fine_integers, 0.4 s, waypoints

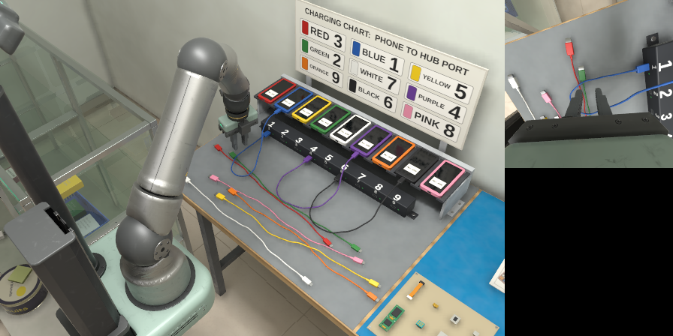R 509 235 891, 1 7 -100, 98 -19 0, 24. Base. Camera -172 -628 1879, 45 54 -71, 72 -69 -7
50882,23502,89082,-23879,-19614,-864,2431,0,0,0

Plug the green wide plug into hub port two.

49980,26880,86335,-23550,-19901,-967,2431,0,-2,0
